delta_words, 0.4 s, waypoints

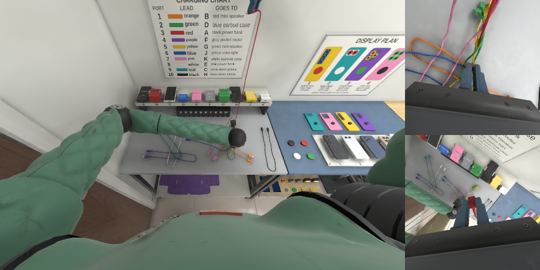R 175 147 639, -12 99 12, 71 0 71, 15. L 171 705 453, 10 87 48, 98 0 -21, 5. Base. Head -9 54. Camera 1548, 0 82 58, 100 0 0

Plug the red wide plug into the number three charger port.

R up 20 away 11 close 15 L away 1 tipaway 0 close 1 B500500500 E504499
